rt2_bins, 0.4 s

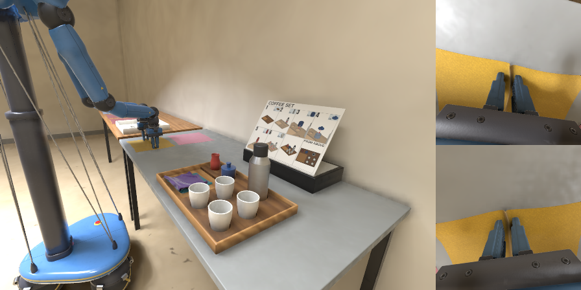R 477 -8 813, 0 0 -100, -100 -3 0, 16. L 474 215 813, 0 0 -100, 100 2 0, 17. Base. Camera 106 -1315 1233, 53 80 -30, 84 -55 2

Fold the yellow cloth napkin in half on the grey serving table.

0 128 128 128 127 128 128 220 128 128 128 128 128 128 217 128 128 128
